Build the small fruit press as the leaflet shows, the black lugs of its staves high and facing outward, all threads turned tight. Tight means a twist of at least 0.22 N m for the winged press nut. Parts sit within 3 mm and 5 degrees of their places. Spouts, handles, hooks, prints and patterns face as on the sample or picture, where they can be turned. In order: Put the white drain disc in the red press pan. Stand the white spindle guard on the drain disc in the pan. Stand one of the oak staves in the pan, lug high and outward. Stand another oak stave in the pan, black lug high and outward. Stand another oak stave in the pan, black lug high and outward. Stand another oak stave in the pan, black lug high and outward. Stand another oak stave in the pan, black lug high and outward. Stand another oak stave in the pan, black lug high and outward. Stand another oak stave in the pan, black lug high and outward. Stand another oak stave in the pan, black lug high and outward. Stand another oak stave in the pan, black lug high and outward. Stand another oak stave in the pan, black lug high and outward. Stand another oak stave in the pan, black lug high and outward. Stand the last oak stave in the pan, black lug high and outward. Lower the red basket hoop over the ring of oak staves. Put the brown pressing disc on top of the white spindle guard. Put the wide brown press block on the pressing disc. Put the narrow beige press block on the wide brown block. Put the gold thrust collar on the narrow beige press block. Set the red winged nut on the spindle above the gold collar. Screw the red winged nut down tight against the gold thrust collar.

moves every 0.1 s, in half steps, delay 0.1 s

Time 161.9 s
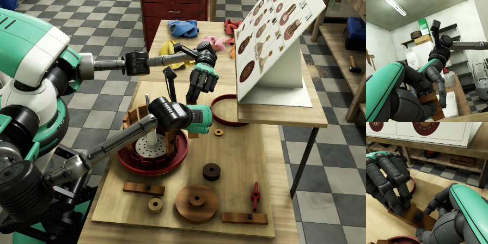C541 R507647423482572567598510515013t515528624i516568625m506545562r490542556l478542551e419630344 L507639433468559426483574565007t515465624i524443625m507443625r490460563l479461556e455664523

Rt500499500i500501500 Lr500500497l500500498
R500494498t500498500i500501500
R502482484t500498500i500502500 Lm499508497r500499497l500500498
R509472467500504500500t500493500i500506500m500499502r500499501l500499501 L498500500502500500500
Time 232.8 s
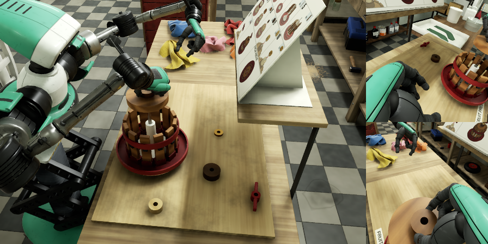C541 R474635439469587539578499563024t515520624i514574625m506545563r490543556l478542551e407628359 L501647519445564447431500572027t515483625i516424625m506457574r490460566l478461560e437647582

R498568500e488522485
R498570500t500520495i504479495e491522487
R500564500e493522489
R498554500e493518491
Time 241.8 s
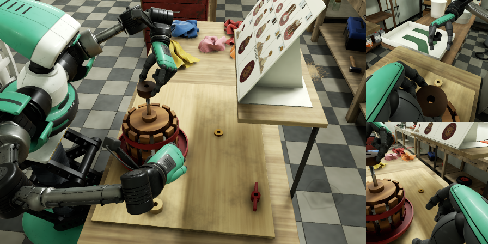C541 R485646380476579556575478563037t515511624i515582625m506544574r490541566l479540559e404641353 L475633439452579461437500578033t515488625i515424625m506455563r490457556l478458551e452629549

L500508498
L500508500
L500508500
L498510500
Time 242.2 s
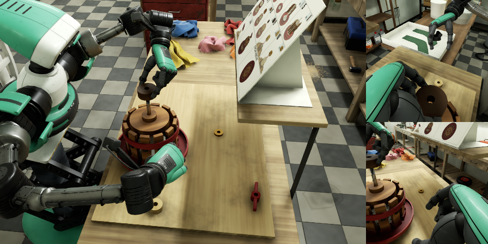C541 R485646380476579556575478563037t515511624i515582625m506544574r490541566l479540559e404641353 L475635439453579461437501578033t515488625i515424625m506455563r490457556l478458551e453630550

L498510500
hold
L500502500
hold
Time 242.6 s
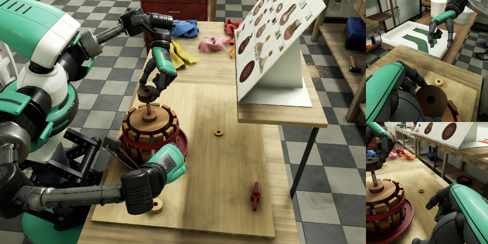C541 R485646380476579556575478563037t515511624i515582625m506544574r490541566l479540559e404641353 L475637439453579461437501578033t515488625i515424625m506455563r490457556l478458551e453631550

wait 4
L498498502
hold
hold
hold
L498512500e498500504
L498530500e499506510
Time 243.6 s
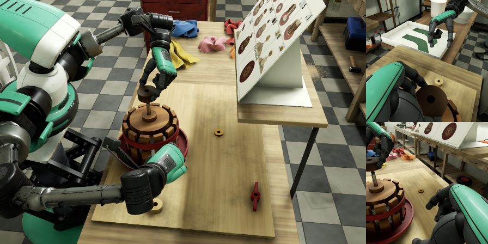C541 R485646380476579556575478563037t515511624i515582625m506544574r490541566l479540559e404641353 L474637439453579461437501578033t515488625i515424625m506455563r490457556l478458551e453631551

L500546500e501516512
L500552502e503522512
L500554502e503524512
L500546500e501516510
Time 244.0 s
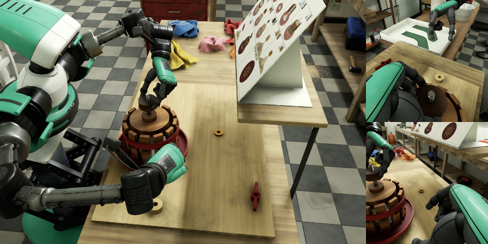C541 R485647380476579556575478563037t515511624i515582625m506544574r490541566l479540559e404641353 L474647439452579461437501578033t515488625i515424625m506455563r490457556l478458551e453634553

L498534500
L498526500
L500512500
hold
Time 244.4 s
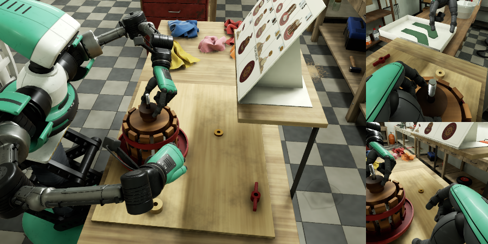C541 R485646380476579556575478563037t515511624i515582625m506544574r490541566l479540559e404641353 L474654439453579461437501578033t515488625i515424625m506455563r490457556l478458551e453637554

hold
R500488500t500499500i500501500 Lt500487498i502513498
R500484500498500500500 Lt500496500i501504500
R498498502496496500500 Lt500501500i500499500
R494520505492494501500 L500498502t500501500
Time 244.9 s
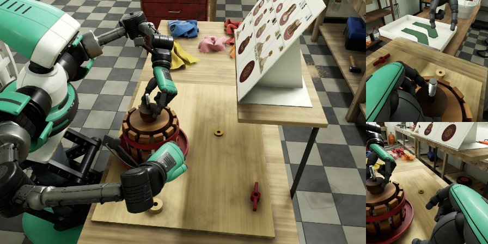C541 R485645379476579556575479563038t515511624i515583625m506544574r490541566l479540559e404640353 L474654439453579461437501578034t515488624i515424625m506455563r490457556l478458551e453637554

R494536505490494499500 L511484511t500502500i499498500
R494546505490494499500e489506493 L525468525t500502500i500498500
R492552505490492499500e489508493 L538458548498500502500t500505500i500493500m500501502r500501501l500501501
R492552505490492499500e491508493 L542460570t500505500i500491500m500501505r500501502
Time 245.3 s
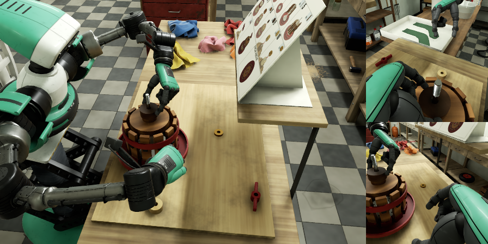C541 R484652380473583550572483567038t515510624i515583625m506544574r490541566l479540559e403642353 L477651441453579461437501578037t515490625i514421626m506455563r490457556l478458551e453637555

R493554507488492499500e493510495 L540478590496498504500t500503500i500493500m500502507r500502506l501502505
R495552507488492497500 L533490599495496507500m500501507r500501504l501501504
R492552505488492497500 L528500606495496507500m500500506r500502504l501502504
R492554505488492499500 L526500606495498507500t500499500r500502503l501502503e470522556
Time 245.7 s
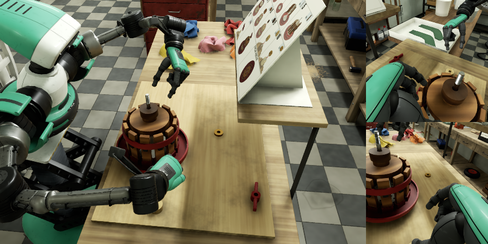C541 R483663381472587541568488572038t515510624i515583625m506544574r490541566l479540559e402643352 L485646458451576458436501577044t515494625i514413626m506457570r490459561l479460555e450640564

R492554505488492499500 L528502606495498507500r500501503l501501503e469518550
R492554505488492499500 L530504605495498507500m500500501l500500502e471518544
R492554505488492497500 L530504605495498507500r500500502e470518540
R492554505488494497500 L528502606497496506500r500500502l500499501
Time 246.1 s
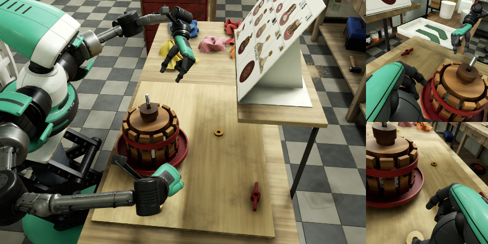C541 R482674381470590532563494577038t515510624i515583625m506544574r490541566l479540559e401646351 L491646480449572454434501575044t515494625i515413626m506456574r490460564l479462558e443644575

R494550505490494499500 L528502606497496506500
R494546505492494499500 L528502604495498507500r500499501
R496540502 L527504600495498507500l500500501
R498534500498498500500 L525504594497498506500e487502511
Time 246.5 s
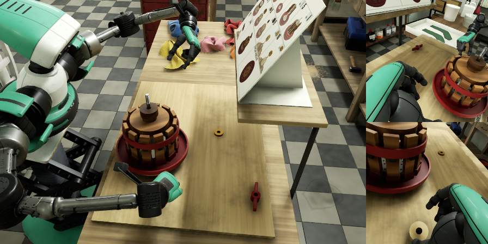C541 R480685382470592523560499580038t515510624i515583625m506544574r490541566l479540559e400648350 L497647502447568450432501573044t515494625i515413626m506456574r490460566l479461559e438647581

R500526500 L519502576498498504500
R498520500 L514498555498498504500
L507500527
L503500508
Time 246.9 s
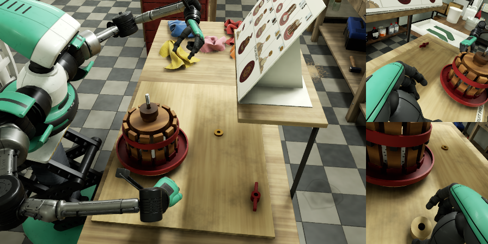C541 R480691382469593522559500581038t515510624i515583625m506544574r490541566l479540559e400649350 L501647518445565447431500572044t515494625i515413626m506456574r490460566l479461560e436648583

hold
hold
R500500500
hold
R500504500t500501500i500499500
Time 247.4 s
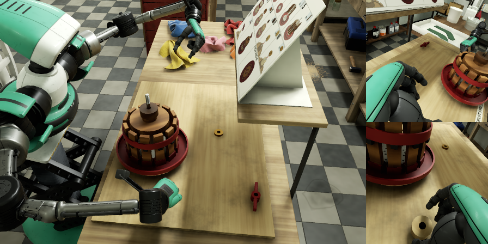C541 R480692382469593522559500581038t515510624i515583625m506544574r490541566l479540559e400649350 L501647519445564447431500572044t515494625i515413626m506456574r490460566l479461560e437648582

R502512500500500498500t500506500i500494500
R502520500t500502500i500498500
R500526500t500504500i500496500
R500524500t501512499i501489499m500500498r500500498l500500499
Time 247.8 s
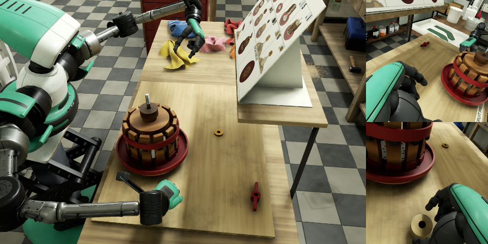C541 R481694382470593522559500581033t515514624i515580625m506544574r490541566l479540559e400650350 L501647519445564447431500572044t515494625i515413626m506456574r490460566l479461560e437648582

R500518500t500502500i500497500m500500501r500499500l500500501
R500510500t500498500i500503500m500500501r500500501
Rt499493500
Rt500496500
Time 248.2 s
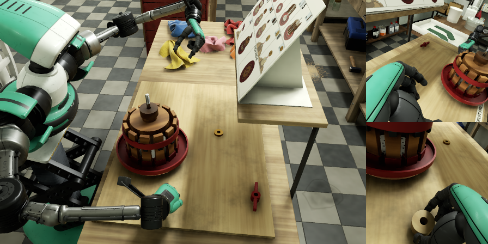C541 R481698382470593522559499581027t515518624i515576625m506544574r490540565l479539559e400651350 L501647519445564447431500572044t515494625i515413626m506456574r490460566l479461560e437648582

hold
hold
Rt500506500i500495500
hold
hold
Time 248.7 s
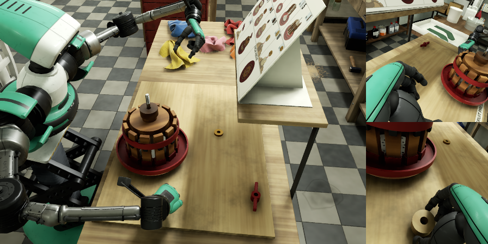C541 R481698382470593522559500581029t515517624i515577625m506544574r490541566l479540560e400651350 L501647519445564447431500572044t515494625i515413626m506456574r490460566l479461560e437648582

Rt500504500i500495500
Rt500503500
Rt500503500i500496500
Rt499500500i500499500
Rt500505499i500495499m500500499r500500499l500500499
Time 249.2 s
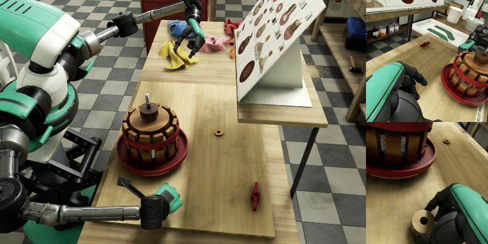C541 R481698382470593522559500581022t515521624i515573625m506544574r490541566l479540560e400651350 L501647519445564447431500572044t515494625i515413626m506456574r490460566l479461560e437648582

Rt501510498i501490498m500500497r500500497l500500497
Rt501513497i501488497l501500497
R498486500m500500497r500500497
R498466500t501512498i501487498m500500497r500500497l501501498
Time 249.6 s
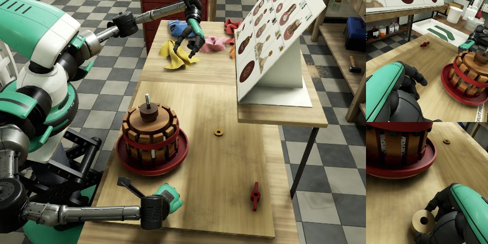C541 R481698382470593522559500581020t515522624i515571625m506544572r490540564l479540558e400651350 L501647519445564447431500572044t515494625i515413626m506456574r490460566l479461560e437648582

R499442510m500500497l500500498e502476502
R499422524498498500500m500500497r500500497l500500498e504472504
R497412543498494500500m500500497r500500497l500500498e507474505
R494416557500492500500e513478507
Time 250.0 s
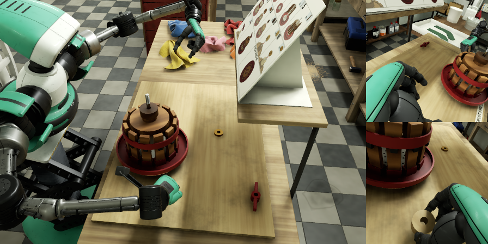C541 R480688384470593522559500581020t515522624i515571626m506544568r490540561l479540555e400647350 L501647519445565447431500572044t515494625i515413626m506456574r490460566l479461560e437648582

R495416565502490500500m500500497r500501497l500501498e513474509
R493418567502492502500
R493418567500492502500i502488497m500500497l500501498
R493416565500492500500
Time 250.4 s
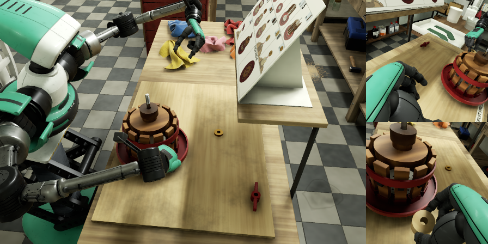C541 R479671397469593520554500584020t515522624i515571626m506544565r490541558l478541553e403642352 L501647519445564447431500572044t515494625i515413626m506456574r490460566l479461560e437648582

R493414563500490500500m500501498r499501499
R493414563500492500500e529462525
R493416563500492500500e529456529
R493418567502492500500e528458531
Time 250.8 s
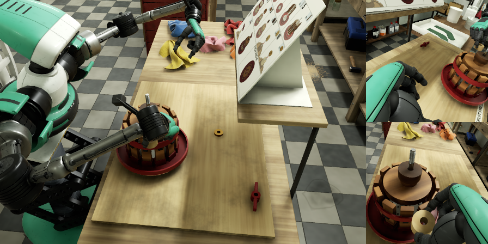C541 R478653410467593517548501588021t515522624i516570625m506545563r490542557l478541552e408636356 L501647519445564447431500572044t515494625i515413626m506456574r490460566l479461560e437648582

R494422571502490500500
R492430577500490500500
R491438581500490502500
R491446581500490502500e529466543
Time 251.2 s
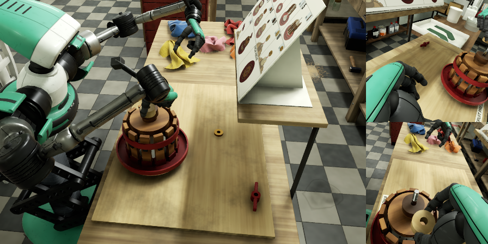C541 R476637425466593515542500591021t515522624i516570625m506545563r490542556l478541552e415628364 L501647519445564447431500572044t515494625i515413626m506456574r490460566l479461560e437648582

R493468567502492500500e522474534
R495500543502494500500
R496518519
R498512504
